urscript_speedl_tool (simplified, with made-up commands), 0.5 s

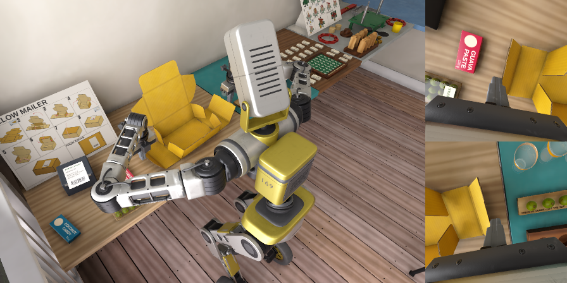R 74 905 1155, -9 99 11, 71 -1 70, 0. L -295 905 787, -10 99 9, 71 1 71, 0. Base. Camera 1773, -1 72 69, 100 1 0

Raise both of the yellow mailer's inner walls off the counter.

right: speedl(in_tool([0.016, -0.213, -0.124, 0.00, 0.36, 0.01]), a=5)
right: rq_move(209)
left: speedl(in_tool([0.016, 0.215, -0.124, 0.01, 0.38, -0.02]), a=5)
left: rq_move(209)
set_base([0.000, 0.000, 0.000])
